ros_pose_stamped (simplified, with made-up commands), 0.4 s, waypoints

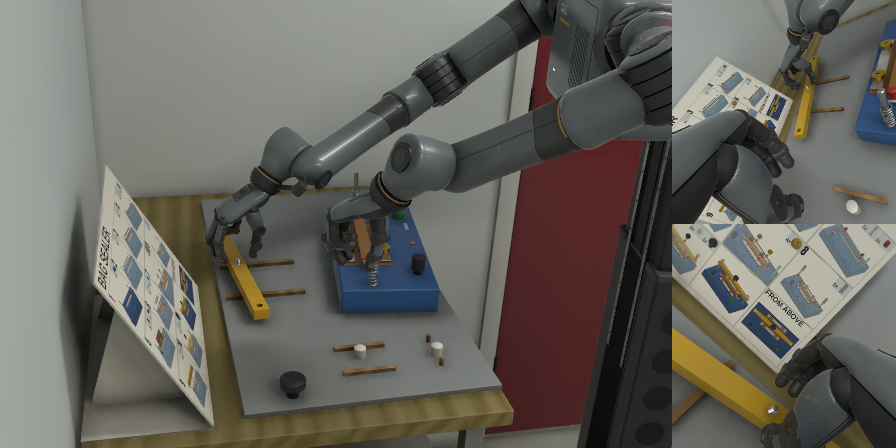R 707 -25 68, 0 0 -100, 95 30 0, 41, tips 17 18 124, 26 75 125, 6 75 125, -13 40 66. L 499 252 208, 0 0 -100, -82 57 0, 28, tips 17 -24 124, 26 -69 124, 6 -69 124, -13 -40 67. Base. Camera 591 1430 840, -4 -90 -44, -100 3 3
right_pose: {position: {x: 0.7074, y: -0.0252, z: 0.0676}, orientation: {x: -0.591, y: -0.806, z: 0.001, w: 0.002}}
right_gripper: {position: 0.0408}
right_thumb: {thumb_x: 0.0171, thumb_y: 0.0181, thumb_z: 0.1240}
right_index: {index_x: 0.0261, index_y: 0.0755, index_z: 0.1249}
right_middle: {middle_x: 0.0056, middle_y: 0.0753, middle_z: 0.1246}
right_ring: {ring_x: -0.0131, ring_y: 0.0402, ring_z: 0.0662}
left_pose: {position: {x: 0.4988, y: 0.2518, z: 0.2076}, orientation: {x: 0.461, y: -0.887, z: 0.000, w: 0.001}}
left_gripper: {position: 0.0282}
left_thumb: {thumb_x: 0.0165, thumb_y: -0.0244, thumb_z: 0.1235}
left_index: {index_x: 0.0255, index_y: -0.0689, index_z: 0.1245}
left_middle: {middle_x: 0.0056, middle_y: -0.0692, middle_z: 0.1245}
left_ring: {ring_x: -0.0131, ring_y: -0.0402, ring_z: 0.0665}
base: {forward: 0.0000, left: 0.0000, turn_left: 0.000}

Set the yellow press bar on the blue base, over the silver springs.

right_pose: {position: {x: 0.7078, y: -0.0243, z: 0.0410}, orientation: {x: -0.588, y: -0.809, z: 0.003, w: -0.002}}
right_gripper: {position: 0.0409}
right_thumb: {thumb_x: 0.0172, thumb_y: 0.0182, thumb_z: 0.1240}
right_index: {index_x: 0.0258, index_y: 0.0760, index_z: 0.1253}
right_ring: {ring_x: -0.0134, ring_y: 0.0409, ring_z: 0.0655}
left_pose: {position: {x: 0.4986, y: 0.2514, z: 0.2079}, orientation: {x: 0.461, y: -0.887, z: 0.000, w: 0.001}}
left_gripper: {position: 0.0280}
left_thumb: {thumb_x: 0.0164, thumb_y: -0.0238, thumb_z: 0.1235}
left_index: {index_x: 0.0252, index_y: -0.0694, index_z: 0.1245}
left_middle: {middle_x: 0.0056, middle_y: -0.0694, middle_z: 0.1245}
left_ring: {ring_x: -0.0132, ring_y: -0.0405, ring_z: 0.0661}
